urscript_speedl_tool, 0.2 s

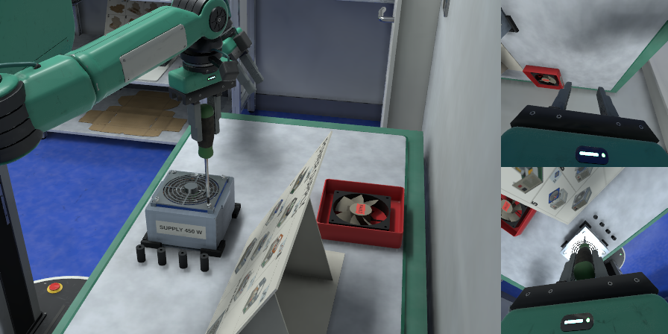R -82 526 1003, 1 100 0, -73 1 -68, 29. L 6 592 1362, 55 82 -17, 30 0 95, 50. Base. Camera 795, 0 52 86, 100 0 0

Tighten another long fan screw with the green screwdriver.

speedl(in_tool([0.000, 0.000, 0.000, 0.00, 0.00, -2.03]), a=5) # right
rq_move(255) # right
speedl(in_tool([0.000, 0.000, 0.000, 0.00, 0.00, 0.00]), a=5) # left
rq_move(138) # left
set_base([0.000, 0.000, 0.00])
